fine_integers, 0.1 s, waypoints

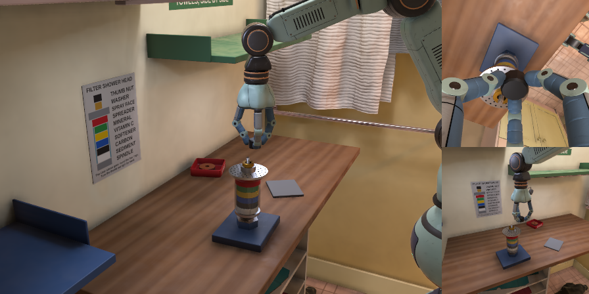R 435 208 235, 0 0 -100, -100 -2 0, 25, tips 0 -21 146, 18 10 146, -18 9 146. Base. Camera 8 1182 599, 45 -83 -34, -88 -47 -1
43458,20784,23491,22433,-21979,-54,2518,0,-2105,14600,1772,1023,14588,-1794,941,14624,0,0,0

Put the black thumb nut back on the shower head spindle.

43460,24184,24170,24730,-19355,-153,1093,0,-925,14100,297,218,13842,-353,7,13827,-19,3,2
